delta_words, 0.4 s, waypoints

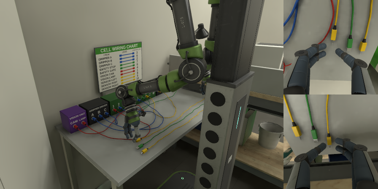R 504 555 1364, 1 100 6, -74 -4 67, 23, tips 0 -20 145, 12 19 146, -12 20 147. L -60 558 791, -7 100 2, 60 5 -80, 23, tips 0 21 145, 12 -19 147, -12 -19 147. Base. Camera 1397, -1 38 93, 100 2 0

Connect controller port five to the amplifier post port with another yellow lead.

R down 9 near 4 tipaway 0 open 1t500501499i500500500m500500500 L left 5 down 20 near 16 tipaway 1 cw 4 tipleft 1 close 5t500499499i500502500m500502499 B500500500
